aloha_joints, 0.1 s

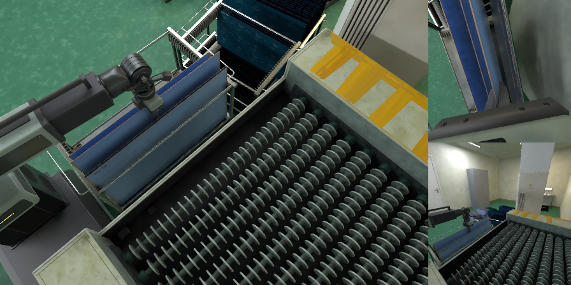R joints -84 135 0 -90 -6, 119 650 790, 0 -1 -100, 100 0 0, 2. Torso joints 546. Camera 663 463 1737, -31 26 -91, 68 73 -2
[-1.463, 0.135, 0.003, -1.577, -0.104, 0.01, 0.546]

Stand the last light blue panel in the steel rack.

[-1.463, 0.135, 0.003, -1.577, -0.104, 0.03, 0.519]
